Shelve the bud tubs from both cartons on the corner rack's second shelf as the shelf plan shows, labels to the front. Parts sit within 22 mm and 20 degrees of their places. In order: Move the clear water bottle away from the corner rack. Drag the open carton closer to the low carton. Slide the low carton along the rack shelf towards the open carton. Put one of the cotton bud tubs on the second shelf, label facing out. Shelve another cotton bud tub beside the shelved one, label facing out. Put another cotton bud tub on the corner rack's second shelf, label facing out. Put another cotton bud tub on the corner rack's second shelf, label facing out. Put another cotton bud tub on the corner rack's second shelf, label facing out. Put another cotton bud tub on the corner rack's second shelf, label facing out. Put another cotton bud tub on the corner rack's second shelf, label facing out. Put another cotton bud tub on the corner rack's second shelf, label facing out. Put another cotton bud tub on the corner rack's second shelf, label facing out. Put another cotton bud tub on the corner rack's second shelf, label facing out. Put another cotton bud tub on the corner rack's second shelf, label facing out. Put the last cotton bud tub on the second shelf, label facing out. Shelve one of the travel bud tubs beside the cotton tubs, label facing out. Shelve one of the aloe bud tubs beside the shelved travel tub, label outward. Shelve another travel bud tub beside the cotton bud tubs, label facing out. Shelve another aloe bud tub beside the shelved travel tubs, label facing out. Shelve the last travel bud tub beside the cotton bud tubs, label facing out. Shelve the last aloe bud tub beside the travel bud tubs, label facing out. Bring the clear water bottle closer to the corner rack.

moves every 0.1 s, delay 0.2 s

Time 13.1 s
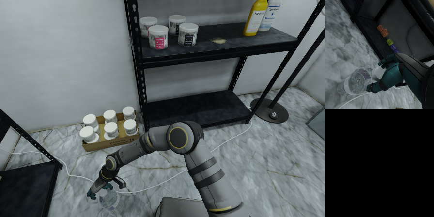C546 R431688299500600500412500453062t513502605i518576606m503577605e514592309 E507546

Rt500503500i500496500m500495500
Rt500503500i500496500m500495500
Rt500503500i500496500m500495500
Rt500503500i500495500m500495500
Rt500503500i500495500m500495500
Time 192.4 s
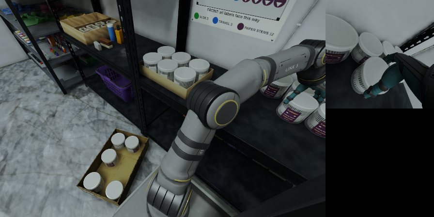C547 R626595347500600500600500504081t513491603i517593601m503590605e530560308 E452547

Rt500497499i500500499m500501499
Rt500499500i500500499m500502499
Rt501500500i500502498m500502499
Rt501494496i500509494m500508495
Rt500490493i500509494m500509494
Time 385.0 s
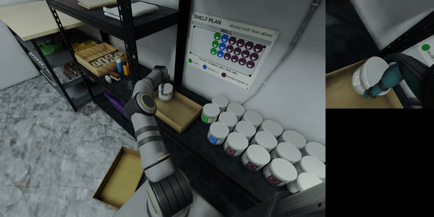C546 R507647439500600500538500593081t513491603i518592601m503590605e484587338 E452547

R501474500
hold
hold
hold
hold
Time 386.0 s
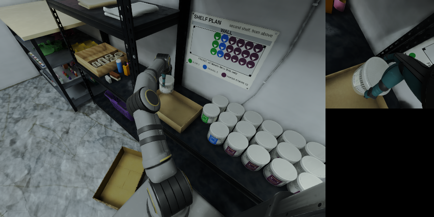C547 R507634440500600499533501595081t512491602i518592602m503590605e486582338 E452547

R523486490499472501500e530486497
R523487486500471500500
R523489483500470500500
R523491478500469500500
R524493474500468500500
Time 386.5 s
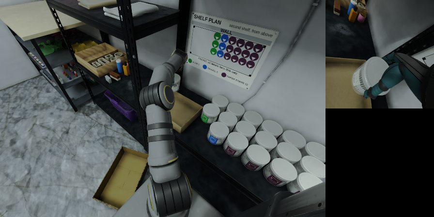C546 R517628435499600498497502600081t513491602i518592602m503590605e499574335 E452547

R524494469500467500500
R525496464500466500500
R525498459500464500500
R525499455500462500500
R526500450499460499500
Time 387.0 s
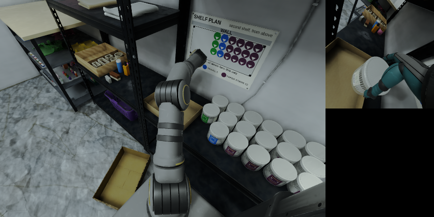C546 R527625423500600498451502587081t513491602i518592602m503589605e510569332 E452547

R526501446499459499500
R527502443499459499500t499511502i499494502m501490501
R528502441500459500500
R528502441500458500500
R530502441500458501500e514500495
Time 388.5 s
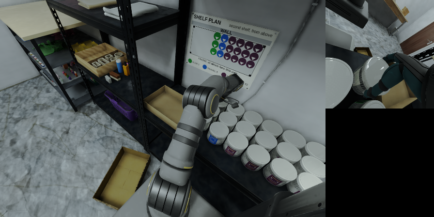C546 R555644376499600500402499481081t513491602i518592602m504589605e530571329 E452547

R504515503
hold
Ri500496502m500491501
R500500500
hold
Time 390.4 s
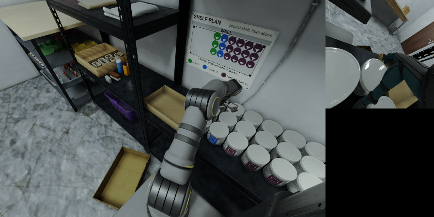C546 R556649377500600500402500481081t511480598i518599598m503600599e532576331 E452547

R479475491t501498499
R484483493t501499499
hold
hold
hold
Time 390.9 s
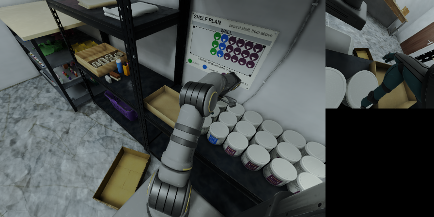C546 R550639374500600500402500481081t513476596i518602596m503603597e527566327 E452547

hold
R485487495500506500500i499501499e487486491
R469474490500512500500t500502502i499498502m500497502
R446466485500519500500t500504503i500496503m500496503
R431469482500523500500t500507504i500494504m500493504
R419479481499526500500t500509505i500495503
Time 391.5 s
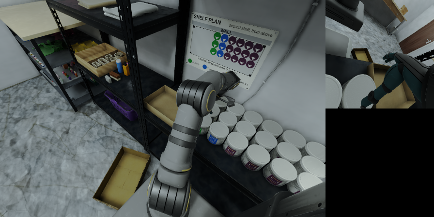C546 R548637373500600500401500484081t513477596i518603595m503603597e524562324 E452547

R413489481499526500500t500509505i500493504m500493504
R410495481499526501500t500507504i500490506m500490504
R410498481500526501500t500507503i500489505m500489503
R410499481500526501500t500510502i500489503m500489502
R414500482500525501500t500511501i500490501
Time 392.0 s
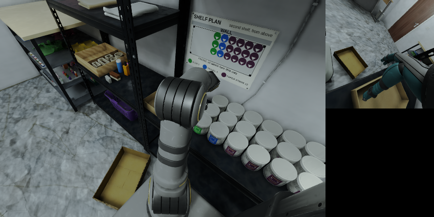C546 R516628366501600500402501519081t513488603i518593602m503592604e511546301 E452547

R426500485500522500500t500510500m500494500
R442500488500517501500t500502500i500495500m500495500
R463499493500511501500t500499499
Rt500499499
Rt500503500m500499500
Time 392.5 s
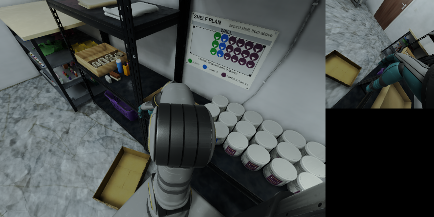C546 R484627359501600500413500549065t513501606i518578605m503579605e509542281 E452547

R498500500i500497500m500498500
Rt500501500i500499500m500499500
Rt500502500i500498500m500499500
Rt500500499i500501500m500501500 B500501498
B499505494
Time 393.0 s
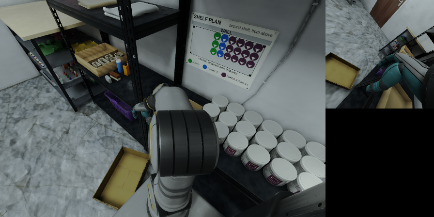C546 R480627358499600500415500553062t513502605i517575605m503576605e510542279 E452547

B498510487
B496516480
B495521472
B494526465
B494531458
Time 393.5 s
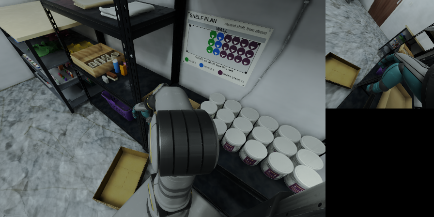C547 R477633358499600500416500554062t513502604i517576605m503577605e507548279 E452547

B493536452
B492541446
B492545441
B491549435
B491553430
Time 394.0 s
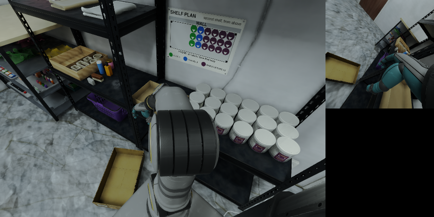C547 R479628356499600500417499556062t513502604i517576605m503577605e507543277 E452547

B490557425
B490560422
B490562418
B490564415
B490566413
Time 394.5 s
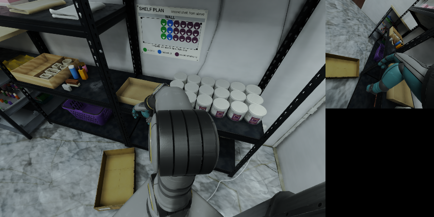C546 R481631354499600500417499556062t513502604i517576605m503577605e509546276 E452547

B489568412
B489568411
B489569410
B490568409
B490568410
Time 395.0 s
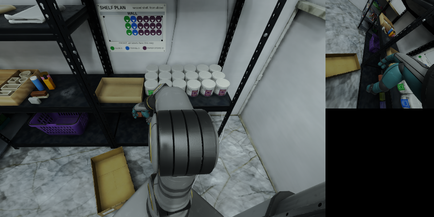C547 R480627355499600500417499556062t513502604i517576605m503577605e508543278 E452547

B490567412
B489566414
B490564416
B490561419
B490558423
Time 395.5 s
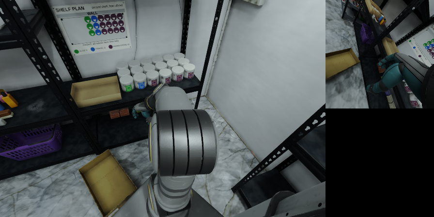C547 R478630357499600500417499556062t513502604i517576605m503577605e507545280 E452547

B490555427
B491552432
B492548437
B492544442
B493539448
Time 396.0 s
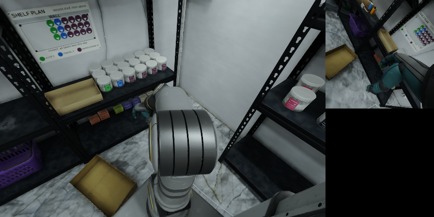C547 R477632356499600500415499552062t513502604i517576605m503577605e508547277 E452547

B493534454
B494529461
B495525467
B496520474
B497514482
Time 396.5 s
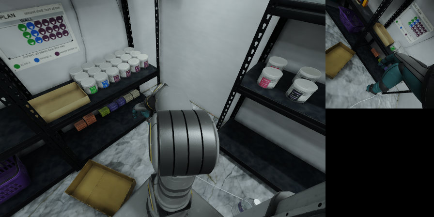C546 R476630359499600500417499555062t513502604i517576605m503577605e505545280 E452547

B498508489
hold
hold
hold
R519499507499509497500
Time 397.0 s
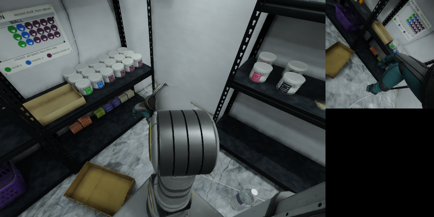C546 R477634357499600500415500553062t513502604i517576605m503577605e507549278 E452547

R540497513498519494500
R562497519497529492500
R573497521497534490500
R580500519497537489500
R583503515498538487500
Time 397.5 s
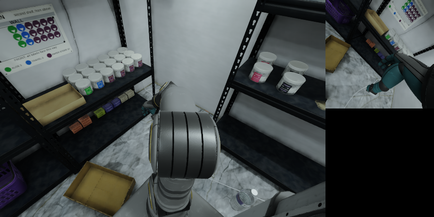C546 R489633361505600497427505568063t513502604i517576605m503577605e507549277 E452547

R584509509498538487500
R584514503498538487500
R583520498499538488500
R582524493500537489500
R579530487500535490500
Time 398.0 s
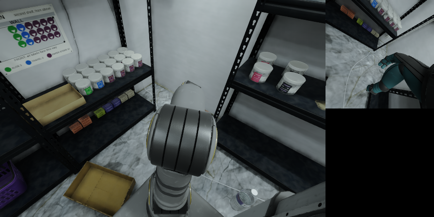C546 R522636365517598488472516595063t513502604i517576605m503577605e507549280 E452547

R577534483501534491500
R574539478501533492500
R572542475502532493500
R569546472503531495500
R566548470504530496500
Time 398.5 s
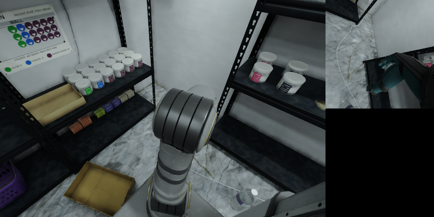C546 R553648360521596479520516597063t513502604i517576605m503577605e509549289 E452547

R564550467505529497500
R563551465506527497500
R561552463507526498500
R559554462507526498500
R557555461508525499500
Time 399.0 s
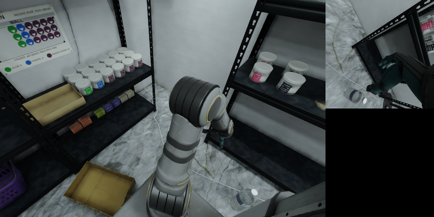C546 R578667348516596478557510582063t513502604i517576605m503577605e517556306 E452547

R556556460509524500500
R554556459509523500500
R553556458510523501500
R552556457510522501500
R552555456510522501500
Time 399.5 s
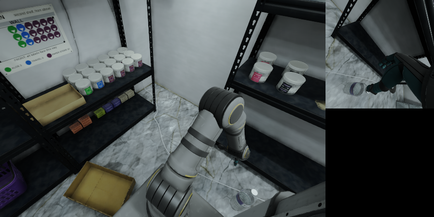C546 R601688333510598484580502559063t513502604i517576605m503577605e537571316 E452547

R552554455510521502500
R551552455509521503500
R546545458508518504500
R538537465507515503500
R524523476505510502500
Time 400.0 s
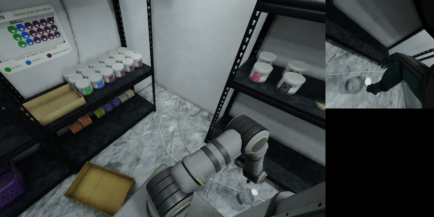C546 R621709316503600495594499534063t513502604i518576605m503577605e558591309 E452547

R512512487
hold
R501501499
hold
hold
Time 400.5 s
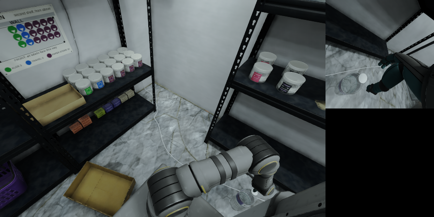C546 R625715308500600500597500522063t513502604i517576605m503577605e562600299 E452547

R500513502
R501526503
R501537504
R501540504
R500536504
R499532502
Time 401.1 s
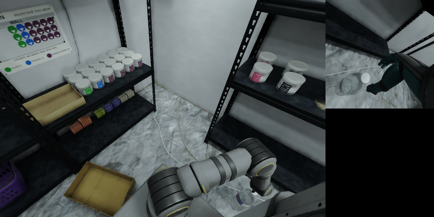C546 R629723310500600500597500523063t513502604i517576605m503577605e567608300 E452547

R499527501
R499524501
R500516500
hold
hold
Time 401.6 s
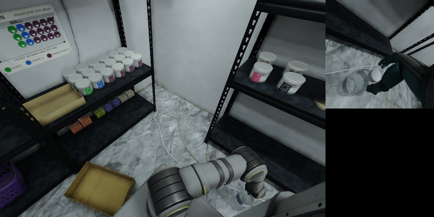C546 R629736310500600500597500523063t513502604i517576605m503577605e566621301 E452547

Rt500505501i500497500m500497500
Rt500507501i500495500m500495500
Ri500495500m500495500
Rt500504500i500495500m500495500
Rt500503500i500495500m500495500
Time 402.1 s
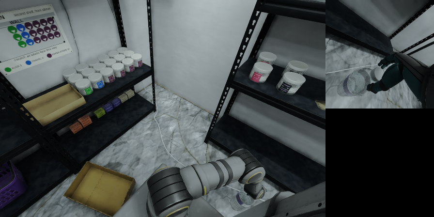C546 R630739310500600500597500523057t513505605i517574605m503575605e566623300 E452547

Rt500503500i500495500m500495500
Rt500504500i500495500m500495500
Ri500495500m500495500
Rt500504500i500495500m500495500
Rt500504500i500495500m500495500
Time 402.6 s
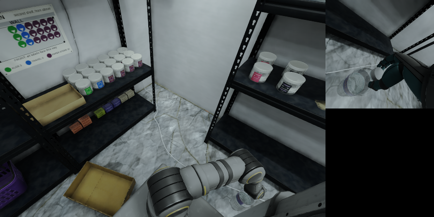C546 R629739310500600500597500523043t513511605i517566605m503567605e566623300 E452547

Rt500504500i500495500m500495500
Rt500505500i500495500m500495500
Rt500505500i500495500m500495500
Rt500500499i500495500m500495500
Ri501500500m500495500
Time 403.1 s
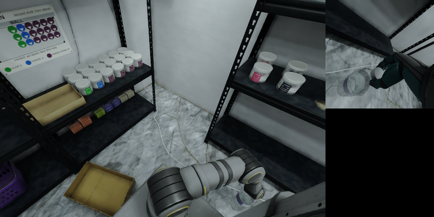C546 R629739310500600500597500523031t513516605i517558605m503559605e566623300 E452547

Rt500507499i500496499m500498499
Rt501519496i500490497m500497498
Rt502523494i499487496m500495497
Rt501521495
Ri499487496m501494498
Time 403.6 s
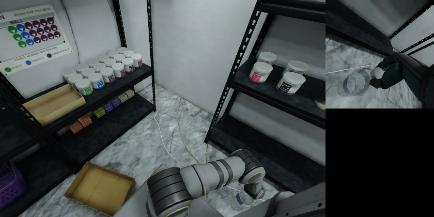C546 R629739310500600500597500523027t513517604i518557605m503556605e566623300 E452547

Ri499486496
Rt501521495
Rt501522494m500493498
Ri500485495
Rt501523493
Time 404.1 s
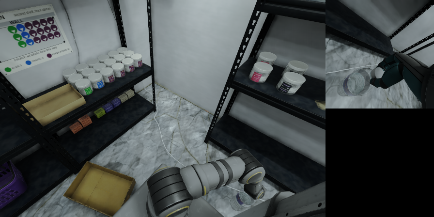C546 R629739310500600500597500523026t513518604i517556605m504556605e566623300 E452547

Rm501493497
Rt502524493i499485495
Ri499484495
R499498501t502525492m500492497
R499492501i498483494
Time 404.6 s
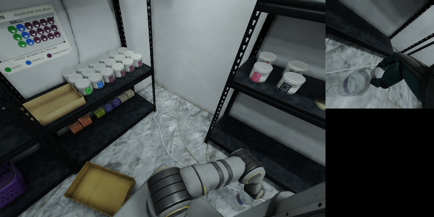C546 R629739310500600500597500523025t513518605i518556605m503556605e566623300 E452547

R499485501t502526492i498483494
R497479503t503527491i499482494m501491497
R494475506500499500500
R485477512500498500500i499482493
R476484517
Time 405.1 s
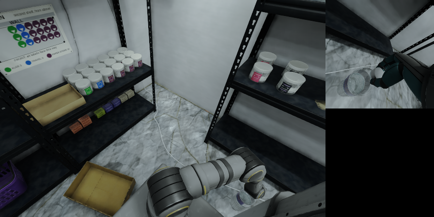C546 R625734309500600500597500522025t513518605i518556605m503556605e563618300 E452547

R469490522500497500500
R465495524500497500500
R461496528500496500500
R456497531500496500500
R452497534500496500500
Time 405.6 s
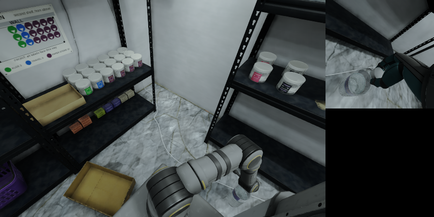C546 R617729315500600500597500525025t513518605i518556605m504556605e560611308 E452547

R448497536499496500500
R446497538500495500500
R445497538500495500500
R445497538500495500500
R445497538500495500500
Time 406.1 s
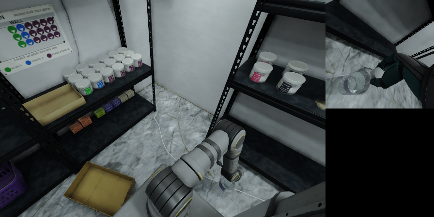C546 R602731330500600500595500531025t513518605i518556605m504556606e554610323 E452547

R445497539500495500500
R445497539500495500500
R445498539500495500500
R445498538500495500500
R445498538499495500500t504528491m500491496
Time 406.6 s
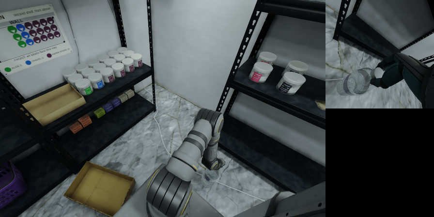C546 R580731345500600500593500538025t513518605i518556605m504556606e539608335 E452547

R445497538499495500500
R445497539500495500500
R445497539500495500500
R445497538500495500500
R445497538500495500500
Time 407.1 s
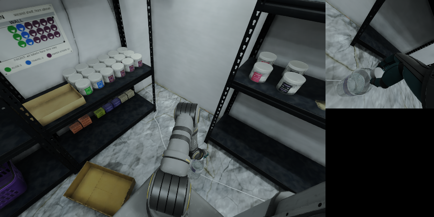C546 R559731360500600500590500544025t513518605i518556605m503556605e521608342 E452547

R445497538500495501500e456505503
R445497539500495501500e458504500
R445497539500495500500e463503498
R444497539500495500500e470505498
R445497539501495500500
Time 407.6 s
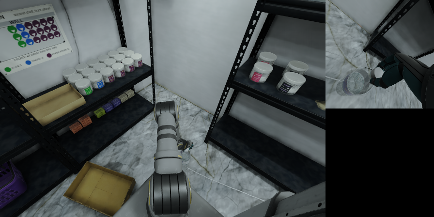C546 R539731373500600499587500549025t514519605i518556605m503556605e502609344 E452547

R445498538501495500500
R445498538500495500500
R446497537500495500500
R451497535500496501500
R456497531500496501500
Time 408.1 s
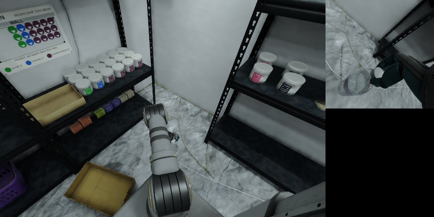C547 R517730391500600500584500555025t514519605i518556605m503556605e494611345 E452547

R462496527
R465497525500497500500
R468499523500497500500
R471502521501497500500
R479507515
